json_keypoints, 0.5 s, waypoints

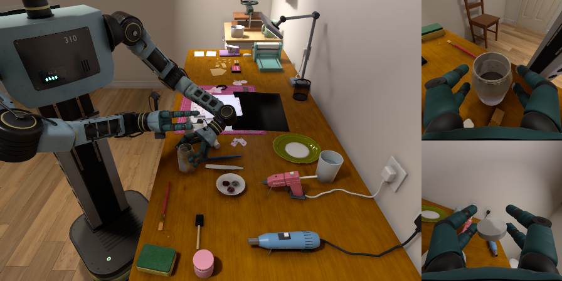R 448 203 292, 81 56 17, 42 -76 49, 47, tips 19 -32 131, 19 31 131, -19 32 131, -19 -32 131. L 350 246 67, -12 -88 -46, -99 14 0, 77, tips 18 48 131, 19 -46 131, -19 -46 131, -19 46 131. Camera 949 -197 711, -57 54 -61, 69 72 -1
{"right": {"points": [350.8, 135.6, 270.7, 433.6, 228.5, 275.4, 461.9, 177.9, 308.0], "thumb": [18.6, -31.5, 131.1], "index": [18.6, 31.2, 130.8], "middle": [-18.6, 32.3, 131.2], "ring": [-18.6, -32.4, 131.2]}, "left": {"points": [365.0, 351.4, 122.7, 302.1, 253.0, 67.1, 398.2, 239.4, 67.1], "thumb": [18.3, 47.5, 131.0], "index": [18.6, -45.8, 131.0], "middle": [-18.6, -46.4, 131.2], "ring": [-18.6, 46.1, 131.0]}}

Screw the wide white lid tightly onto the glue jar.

{"right": {"points": [350.7, 136.0, 271.2, 433.3, 229.1, 275.7, 461.9, 178.0, 308.6], "thumb": [18.6, -32.2, 131.4], "index": [18.6, 31.6, 130.9], "middle": [-18.6, -7.6, 116.1], "ring": [-18.6, 6.6, 116.1]}, "left": {"points": [364.5, 358.0, 129.2, 301.2, 259.1, 73.3, 400.4, 246.1, 73.6], "thumb": [18.2, 48.4, 131.2], "index": [18.6, -47.2, 130.9], "middle": [-18.6, -48.3, 131.2], "ring": [-18.6, 48.0, 131.0]}}
